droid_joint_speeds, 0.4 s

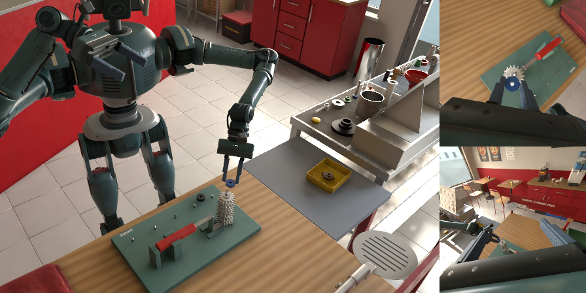R joints 90 40 -35 120 -104 82 26, 438 -87 587, 69 62 -37, 70 -70 14, 110. L joints 85 57 -97 109 -105 47 16, 518 174 191, 43 -38 -82, -66 -75 1, 30. Torso joints 452. Base. Camera 1228 -327 977, -67 43 -61, 50 86 5

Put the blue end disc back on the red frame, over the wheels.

[0.00, 0.00, 0.00, 0.00, 0.00, 0.00, 0.00, 0.00, -0.01, -0.04, 0.01, 0.01, -0.04, 0.01, 0.07, 0.76, 0.000, 0.000, 0.000, 0.000]
